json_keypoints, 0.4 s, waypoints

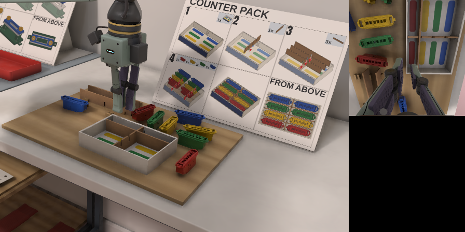R 688 -89 897, 0 0 -100, -100 10 0, 14. Camera 44 -477 1236, 83 34 -43, 42 -90 10
{"arm": {"points": [687.8, -88.3, 1016.6, 704.8, -90.3, 896.7, 670.9, -87.0, 896.6]}}

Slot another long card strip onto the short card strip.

{"arm": {"points": [786.8, 15.7, 1013.6, 803.9, 14.9, 893.6, 770.0, 17.3, 893.6]}}
